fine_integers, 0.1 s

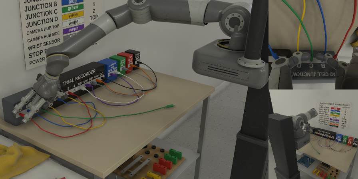R 734 411 53, 39 6 -92, -6 100 4, 15, tips 0 -20 157, 30 124 157, 0 18 160, -30 125 157. Base. Camera -387 1323 761, 52 -76 -40, -82 -58 3
73389,41134,5310,-636,27421,754,1463,0,-2036,15739,3034,12425,15723,0,1757,15976,-3034,12471,15687,0,0,0

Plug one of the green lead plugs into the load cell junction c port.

73191,41071,5587,-635,27423,770,1469,0,-2105,15769,3034,12451,15706,0,1669,15985,-3034,12397,15741,15,0,-3
